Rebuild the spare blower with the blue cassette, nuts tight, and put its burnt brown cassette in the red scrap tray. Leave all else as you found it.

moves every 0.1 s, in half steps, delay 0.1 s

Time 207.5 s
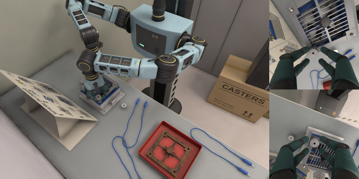C552 R440669419500600500598500478029t518479631i519524631m481522631r481475631e412610489 L447670375500600500587500549030t518525631i519479631m481479631r481521631e523622370

R426482511500354502500i500497500r500504500e486528528 L580480505500394500500t500497500
R412490513498354502500e486530532 L596490507500394500500
R410500513498354502500 L602500507502394500500
R410514513500356502500 L600512507502396500500
R418534511500356502500 L590530505502396498500
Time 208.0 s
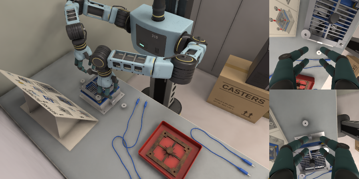C552 R425666420501600499570500572028t519478631i519522631m481522631r481477631e409616495 L462667376499600499531501595029t518523631i519478631m481478631r481522631e536616364

R432554509500356502500 L574554505502396498500
R450572507498354502500e490538510 L556572503502394498500
R468582506498354504500e492534506 L538582504502394500500
R482578504498354502500e494528504 L524578504502394500500
R492564502498354502500 L514566504502396500500e500508498
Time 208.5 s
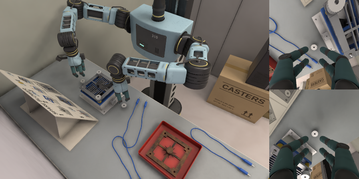C552 R413679422501600500475500597028t519478631i519522631m481522631r481478631e407624498 L475679377500600500458500591029t518522631i519478631m481478631r481522631e549617358

R498546502498380502500 L508546502500414500500
R500526502498422502500 L504524500500444500500
hold
L502502502
hold
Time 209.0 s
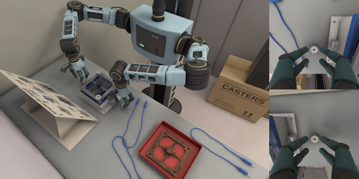C552 R412686422500600500422500563028t519478631i519522631m481522631r481478631e406628498 L476686377500600500422500563029t518522631i519478631m481478631r481522631e549618358

hold
R500514502t500505500i500495500m500495500r500505500 L502516500t500495500i500504500m500504500r500496500
R500530502 L502532500
R500544502t500505500i500495500m500495500r500505500 L502546500t500495500i500504500m500504500r500496500
R500546502t500505500i500495500m500495500r500505500 L502548500t500495500i500504500m500504500r500496500
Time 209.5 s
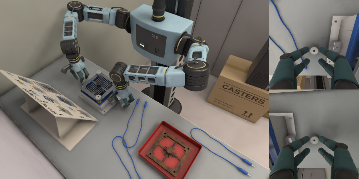C552 R412689422500600500422500562021t519482631i519519631m481519631r481481631e406628499 L476690377500600500422500562022t518518631i519481631m481481631r481519631e549619358

R502540502t500505500i500495500m500495500r500505500 L502540500t500495500i500504500m500504500r500496500
R502528502t500505500i500495500m500495500r500505500 L502530502t500495500i500504500m500504500r500496500
R502516502t500505500i500495500m500495500r500505500 Lt500495500i500504500m500504500r500496500
Rt500505500i500495500m500495500r500505500 Lt500495500i500504500m500504500r500496500
Rt500505500i500495500m500495500r500505500 Lt500495500i500504500m500504500r500496500
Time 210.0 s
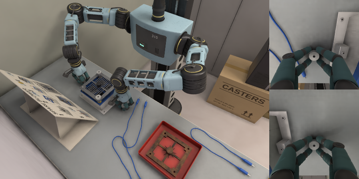C552 R411696422500600500422500562007t519489631i519512631m481512631r481488631e406631498 L476696377500600500422500562010t518511631i519486631m481486631r481514631e547623357

Rt500505500i500495500m500495500r500505500 Lt500495500i500504500m500504500r500496500
Rt500505500i500495500m500495500r500505500 Lt500495500i500504500m500504500r500496500
Rt500502500i500497500m500497500r500503500 Li500504500m500504500r500496500
Rt500504498i500494497m500494497r500506497 Li500502500m500502500r500498500
Rt500506497i500492496m500492496r500508496 Lt500496498i500504498m500504498r500496498
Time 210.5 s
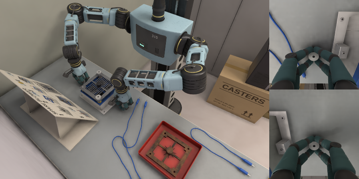C552 R411696422500600500422500562000t519494632i519508632m481507632r481493632e406631498 L476696377500600500422500562000t518505631i519491631m481491631r481509631e547623357

Rr500508497 Lt500494497i500507497m500506497r500494497
Lr500494498
R502496500
R502492500 L504494500
R502482500 L504484500
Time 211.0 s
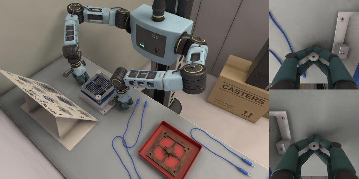C552 R411696422500600500422500562000t519496630i519505630m481506631r481494631e406631498 L475696377500600500422500562000t518504631i519491630m481493630r481506630e547623357

R502470500 L502472500
R504454502502492500500i500496499r500504498 L502456502500490500500
R504438502502476500500 L502442502500472500500
R504426498500452500500 L502430502500440500500
R504418494500426500500e504472492 L500426504500402500500e504456514
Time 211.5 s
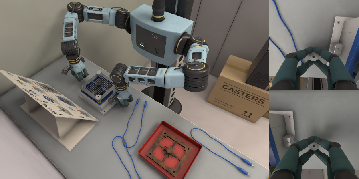C552 R411688422500600500418500557000t519497630i519504630m481503630r481496630e406629499 L476689377500600500417500555000t518504631i519491630m481493630r481506630e548620358

R506418490500408500500 L498424506500374500500e500448520
R508418484500398500500 L498424510500360500500e498444524
R512424474500396500500 L494424516500354500500e494446528
R518432462500394500500 L490428524502352500500e486446532
R521446448500394502500 L484438536502352500500
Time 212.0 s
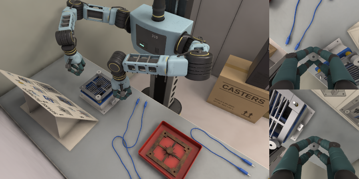C552 R413672419500600500400500495000t519497630i519504630m481503630r481496630e407624496 L475674379500600500405500470000t518504631i519491630m481493630r481506630e549610361

R525462438500394502500 L479454548502352500500
R529478430500396500500 L475472560500352500500
R531490426500396500500 L471486566500352500500
R531498426500394500500 L471496566500352500500
R529502430498394500500e519500428 L473502564502352500500e457460558
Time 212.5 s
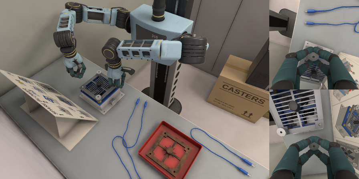C552 R417666406500600501430501429000t519497630i519504630m481503630r481496630e409621482 L469666389500600499477499403000t518504631i519491630m481493630r481506630e544600370

R525506440498394500500e519500440 L477506554502352500500
R521508454498394500500 L480508542502352502500
R514508470498412500500 L488508528500376502500
R510506484498444500500 L494504516500420502500
R506502494
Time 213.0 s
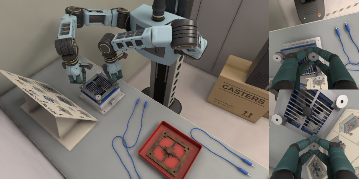C552 R421667395500600501492501400000t519497630i519504630m481503630r481496630e412622471 L465668399500600500568500427000t518504631i519491630m481493630r481506630e537592381

hold
hold
hold
R502510502 L504510500
R502520500 L506520500
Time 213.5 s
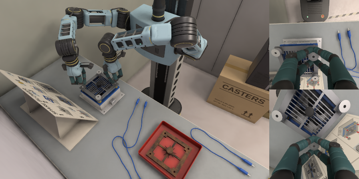C552 R422668394500600500499500400000t519497630i519504630m481503630r481496630e412622470 L465668399500600500575500434000t518504631i519491630m481493630r481506630e536591383

R502524500 L506524500
R502520500 L506522500
R502516502 L504518500
R502512502 L502514500
R502510502 L502510500
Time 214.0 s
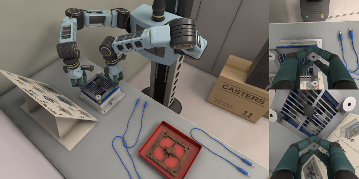C552 R422672394500600500499500400000t519497630i519504630m481503630r481496630e412624470 L465672399500600500575500434000t518504631i519491630m481493630r481506630e536592382

R502508500 L502508500
hold
Lt500496499i500505498m500504499r500498499
Lr500497499
Li500506498m500505499
Lt500496498r500496498
Lm500505498
R502500502500526502500t499505498i500492496m500492497r500508496 L502500502500526500500t500493497i500511496m500509496r500492496
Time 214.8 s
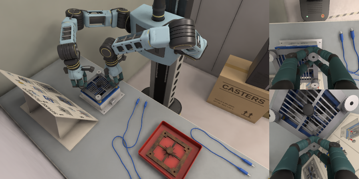C552 R422673394500600500499500400000t519497630i519504630m481503629r481496630e412625470 L465674399500600500575500434000t518504631i519491631m481493630r481506630e535592382

R502500502500574500500t499506498i500490495m500490496r500510495 L502500502500574500500t500492496i500513494m500511495r500490495
R502500502500618500500t499507497i500489495m500490495r500510495 L502500502500620500500
R502500502500646500500m500490495e504486498 L502500502500646500500t500492496
R502500502500656500500i500490495 L502500502500656500500
R502500502500660500500i500489495m500489495r500511495 L502500502500658500500
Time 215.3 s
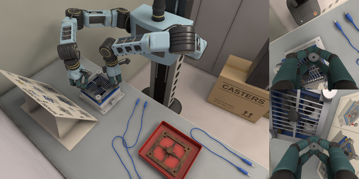C552 R422673394500600500449500414000t519497631i519503630m481503630r481497630e412624470 L465674399500600500532500405000t519503631i519492631m481494630r481506630e535596378

R502502502500660500500i500489494 L502500502500660500500
R502502502500660500500 L502500502500660500500r500489495
R502502502500660500500i500490495m500490495r500509495e506486498 L504500502500660500500e496536476
R502500500500660500500r500510495 L504500502500660500500
R502500500500660500500 L504500502500660500500
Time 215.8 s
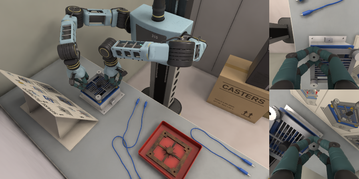C552 R422673395500600500400500508000t519496631i519503630m481503630r481497630e412621471 L465674399500600500429501430000t519503631i519492631m481495630r481506630e535605371

R502500500500658500500m500489494r500511494 L504500502500660502500
R502502500500658500500m500489495r500510495 L504500500500660502500
R502502500500660500500e508484496 L504500500500660502500e496530484
R502502500500660500500i500489494 L502500500500660500500
R502500502502660500500i500490495 L502500500500660500500
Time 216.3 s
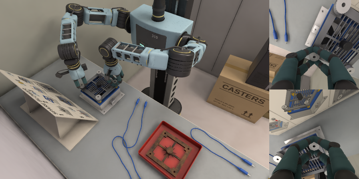C552 R422673394500600499464501593000t519497630i519504630m481503631r481497630e413618471 L465674399500600500406500534000t519503631i519492631m481495630r481506630e534612367

R502502500502660500500t500507497m500490495r500509495 L502500500500660500500
R502500500500660500500 L502500500500660500500
R502500500500660500500e510480496 L502500500500658500500e496526492
R502502502500660500500r500509496 L502500500500658500500
R502500502500660500500 L502500500500660500500
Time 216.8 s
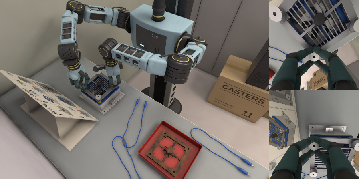C552 R422673394500600500568500573000t519497631i519504630m481504631r481497630e415615471 L465674399501600500490500599000t519503631i519492631m481495630r481506630e533618365

R502500502500660500500 L502500500500660500500
R500500500500660500500t499507497i500491496m500491495r500508496e514478494 L502500500500660500500
R502500502500658500500t499508496i500489495m500488494r500511495 L502500502500660500500
R502500502500658500500 L502500500500660500500e498518496
R502500502500660500500 L502500500500660500500
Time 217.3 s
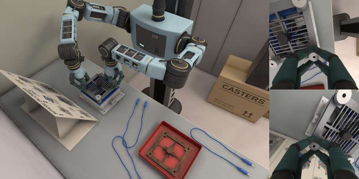C552 R422673394500600500595500470000t519496631i519504630m481504630r481497630e417610471 L465674399500600500585500553000t519503631i519492631m481495630r481506630e532623364

R502500502500634498500 L502500500500632500500
R502500500500586500500 L502500502500584500500
Ri500488494r500510494
Rt499506497i500492496m500491495r500506496 L502498502500514500500
Rt499505498i500493497m500492497r500506497
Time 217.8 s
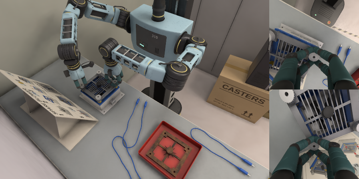C552 R422673394500600500544500410000t519496631i519504631m481504631r481497630e419607470 L465674399500600500597500475000t519503631i519492631m481495630r481506630e532625363

Rt499509496i500489494m500488494r500511495
R502500502t499508496r500510495
R502500502500492500500t499507497i500491496m500490495r500509496 L502500500500492500500
R502500502500450500500t500503498i500495497m500495497r500504497 L502500500500450500500t500497498i500508496m500505497r500494497
R502500502500402500500t500495500i500504500m500504500r500496500 L502500502500402500500t500505500i500500499m500497500r500502500
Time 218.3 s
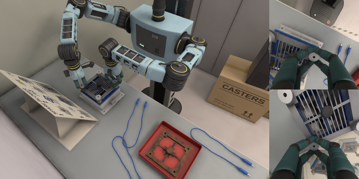C552 R422673394500600500545500411000t519497631i519503630m481503630r481497630e419607470 L465674399500600500597500476000t519503631i519492631m481495630r481506630e532625363

R502500502500364500500t500490501i500510501m500511501r500490501 L502498502500364500500t500510500i500495500m500492501r500507501e502482504
R502500502500348500500t499488501i500511501m500512501r500489501 L502498500500348500500t500511501i500491502r500508501
R502500502500342500500t499491501i500510501m500512501r500490501e490520498 L502498500500344500500t500509501i500491502m500494501r500507501
R502500502500342500500t500497500i500506500r500495500 L502498500500342500500t500503500
R502498500500340500500i500501500m500502500r500499500 L504498500500340500500i500498500m500499500
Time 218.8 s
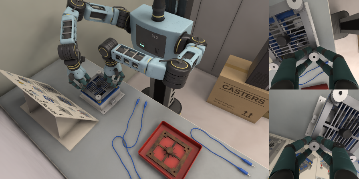C552 R422674395500600500599500485013t518485631i519514631m481514631r481486631e417611471 L465674399501600500576500565012t519514631i519486631m481487631r481513631e532622364

R502498500500340500500t500501500m500499500 L502498502500340502500i500501500e504474506
R502498500500340500500m500498500 L502500502500340500500i500501500
R502500502500342500500 L502500502500340500500
R502500502500342500500 L504500502500340500500r500499500
R502498502498340502500 L502498500498340500500e504472510
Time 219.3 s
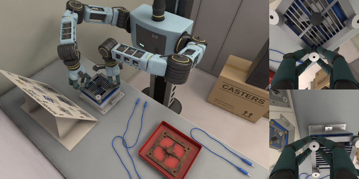C552 R422673394500600500557500582012t519486631i519514631m481515631r481486631e415615471 L465674399501600500475500597012t519514631i519486631m481486631r481515631e533617365

R502498502498340500500 L502498500500342500500
R502498502498340500500e496512498 L502498500500342500500
R502500502500342500500 L502498502500340500500
R502498500500342502500 L502500500500340500500e502466518
R502498500500340502500 L502498502500340500500
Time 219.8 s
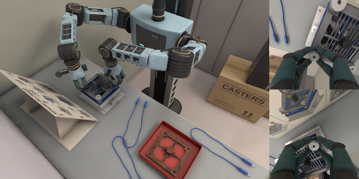C552 R422673395500600500451500587012t519486631i519514631m481514631r481486631e413618471 L465674399500600501402500519012t519514631i519486631m481486631r481514631e534612367

R502500500500340500500 L502498500500342500500
R502500502500340500500 L502498502500342500500
R502500502500340500500e496514500 L504498500500340498500
R502498502500340500500 L502498502500340498500
R502498500500340500500 L502498500500340500500
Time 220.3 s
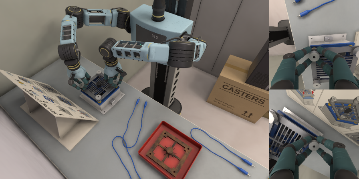C552 R422674394500600500400500493012t519486631i519514631m481514631r481486631e412622471 L465674399500600500440500420012t519514631i519486631m481486631r481514631e535605371

R502498500500342500500 L502498500500340500500e500460534
R502500500500342500500 L502498500500342500500
R502498502500342500500e500506494 L502498500500342500500
R502500502500348500500 L502498502500350500500
R502498502500390500500 L502498500500390500500
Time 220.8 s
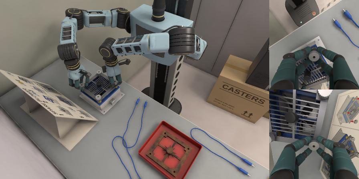C552 R422673394500600500462500407012t519486631i519514631m481514631r481486631e412624470 L465674399500600500545500411012t519514631i519486631m481486631r481514631e535596378

R502498500500438500500 L504500500500438500500
R502498500 L502498500
hold
hold
hold
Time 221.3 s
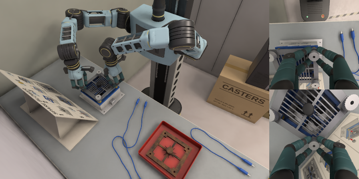C552 R421673394500600500499500400012t519486631i519514631m481514631r481486631e412625470 L465674399500600500575500434012t519514631i519486631m481486631r481514631e535593381

R504500502500504500500t500506500i500495500m500495500r500505500 L502500502500504500500t500496500i500505500m500505500r500495500
R504500502500508500500 L502500502500508500500
R502500502500510500500i500495500m500495500 L502500500500512500500t500496500i500505500r500495500
R502498502500514500500t500506500i500495500m500495500r500505500 L504500500500514500500t500496500i500505500m500505500r500495500
R502498500500520500500i500495500m500495500r500505500 L504498500500520500500t500496500i500505500m500505500r500495500
R502498500500534500500i500495500m500495500r500505500 L504498502500532500500t500496500i500505500m500505500
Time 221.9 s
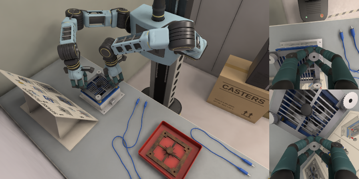C552 R422673395500600500493500400000t519493632i519509631m481509631r481492631e412625470 L465674399500600500571500429001t519509631i519491631m481492631r481508631e535593381

R502498500500570500500t500504498i500496498m500496498r500504498 L502500502500570500500t500496500r500497500
R502500500500608500500t500507496i500491496m500491496r500508496 L502500502500608500500t500497499i500506497m500506497r500493497
R502500500500636500500t500507497i500492497m500492497r500507497 L502500500500636500500t500494497i500511495m500511495r500487494
R502498502500648500500t500507497i500491496m500491496r500508497e504486498 L502500500500648500500t500492496i500515492m500514493r500484492
R502498502500654500500t500508497i500490496m500490496r500509496 L502500500500652502500
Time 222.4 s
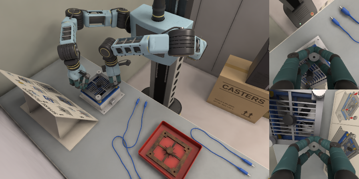C552 R422674394500600500436500423000t519494631i519506631m481506631r481494631e412624470 L465674399501600500516500401000t519506631i519494631m481495631r481507632e535597377

R502498502500654502500t500509496i500489495m500489495r500511495 L504500502500654502500i500514493
R502498500500654500500t500510496i500488494m500487494r500512494 L504498500500654500500
R502498500500654500500t500511495i500486493m500486493r500513493 L502498500500656500500e496534478
R502498502500656500500 L502498500500656500500
R502498502500656500500r500513494e506482498 L502500500500654500500
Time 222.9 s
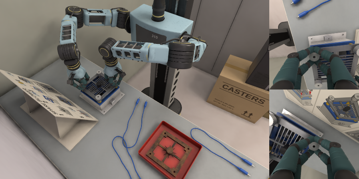C552 R422674394500600500402500520000t519495631i519506631m481506631r481494631e412622471 L465674399501600500420501439000t519506630i519494631m481495631r481506632e535605371

R502498502500656500500 L502500502500654502500
R502498500500654500500 L502500500500654502500
R502498500500654500500 L504498500500654502500
R502498500500654500500 L502498500500654500500
R502498502500656500500e510482496 L502500502500654500500e496526490
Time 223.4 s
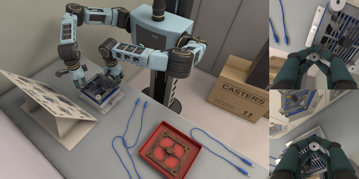C552 R422674394500600500473501596000t519495631i519506631m481506631r481495631e413618471 L465674399500600500409500542000t519506630i519494631m481495631r481506632e534612367

R502498502500656500500 L502500502500656500500
R502498502500656500500 L502500502500656500500
R502498502502654500500 L502498500500656500500
R502498500502654500500 L502498500500654500500
R502498500500654500500e512478494 L504498502500654500500
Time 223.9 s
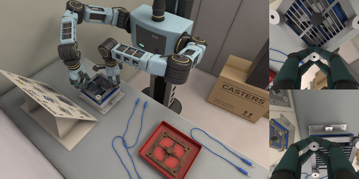C552 R422674394500600500573500569000t519495631i519506631m481506631r481495631e414615471 L465674399501600500496500600000t519505630i519494631m481495631r481506632e533618365

R502498502500654500500 L504500502500654500500
R502498502500654500500 L504500502500654500500e498520494
R502498502500656500500 L502500502502656500500
R502498502500656500500 L502498500500656500500
R502498502500656500500 L504498500500654500500
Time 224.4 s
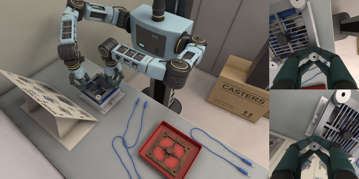C552 R422674394500600500595500468000t519495631i519506631m481506631r481495631e417611471 L465674399500600500586500551000t519505630i519494631m481495631r481506632e532622364

R502498500500646500500 L502498500500646500500
R502498500500606500500 L504500502500606500500
R502498500500560500500 L502500502500560500500
hold
Rt499509496i500488495m500488495r500511495
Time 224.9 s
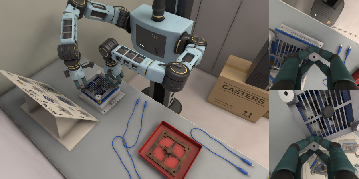C552 R422674394500600500544500410000t519495631i519506631m481506631r481495631e419607470 L465674399500600500597500475000t519505630i519494631m481495631r481506632e532626363

Rt499508497i500490496m500490496r500509496 L504498500t499495498i500510496m500509496r500489495
hold
R502498502500472500500t500506497i500492496m500492496r500507496 L504498500500474500500t500497498i500508496m500507496r500491495e502488502
R502498502500426500500t500500498i500498498m500498498r500501498e496508498 L502498500500426500500t500501500i500502498m500501498r500497498
R502498502500382500500t500493499i500505499m500505499r500494500 L502498500500382500500t500507500i500495499m500494499r500505499
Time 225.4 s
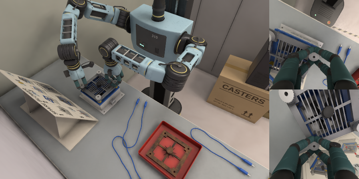C552 R422674394500600500549500413000t519495631i519507632m481506631r481494631e419607470 L465674399500600500598500480000t519506630i519494631m481494631r481506631e532626363

R502498500500354500500t500491500i500507500m500508500r500492500 L502498502500354500500t500508501i500492500m500492500r500508500
R502498500500344500500t500490501i500508500 L502500502500344500500i500492500
R502500502500342500500i500506500m500507500 L502498500500342500500i500492501r500506501
R502500500500342500500t500498500i500502500m500503500 L502498500500342500500t500501500i500496500r500503500
R502500502500340500500m500501500e492518498 L504498500500340500500i500499500r500501500e504476506
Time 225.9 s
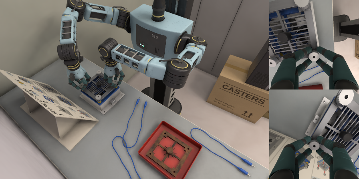C552 R422674394500600500600500496014t519485631i519515631m481514631r481486631e416611471 L465674399501600500569499573012t519514631i519486631m481486631r481514631e532622364

R504498500500340500500t500501500i500499500 L502498502500340502500i500501500
R502498502498340500500 L504500502500340500500
R502498502498340500500 L502498502500340500500
R502500502498342500500 L502500500500340500500
R502500502500342502500 L502498500498342500500e502470512
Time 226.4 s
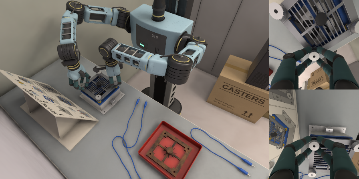C552 R422673394500600500547500588012t519486631i519514631m481514631r481486631e414615471 L465674399500600501464500593012t519514631i519486631m481486631r481514631e533617365

R502498500500340502500 L502498500498342500500
R504498500500340500500e498512496 L502498502500342500500
R502498502500340500500 L502498502500340500500
R502498502500342500500 L502498500500340500500
R502498502500342500500 L502498500500340500500e502466518
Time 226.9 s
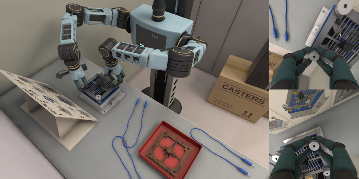C552 R422673394500600500441500581012t519486631i519514631m481514631r481486631e413619471 L465674399500600500400500508012t519514631i519486631m481486631r481514631e534611367

R502498502500340500500 L502498500500340500500
R502500502500340500500 L502498502500340500500
R502500500500340500500 L504498502500342500500
R502498500500340500500e498510498 L502500502500342500500e500462528
R502498500500342500500 L502500500500340500500
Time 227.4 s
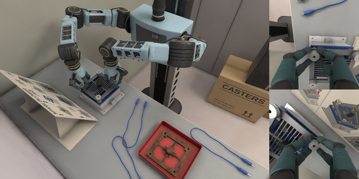C552 R422673394500600500402500482012t519486631i519514631m481514631r481486631e412622470 L465674399500600500449500414012t519514631i519486631m481486631r481514631e535604371

R502498500500342500500 L502498500500340500500
R502498502500342500500 L502498500500340500500
R502500502500340500500 L502498500500342500500
R502500502500366500500 L502498500500368500500
R502500500500414500500 L502498500500416500500
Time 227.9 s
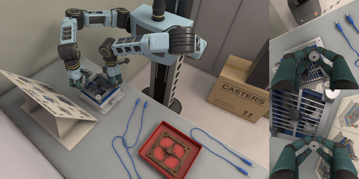C552 R422673395500600500473500404012t519486631i519514631m481514631r481486631e412624470 L465674399500600500555500416012t519514631i519486631m481486631r481514631e535596378

L502498502500460500500
hold
hold
hold
R502498502500504500500t500505500i500495500m500495500r500505500e502494500 L504498500500504500500t500495500i500505500m500505500r500495500
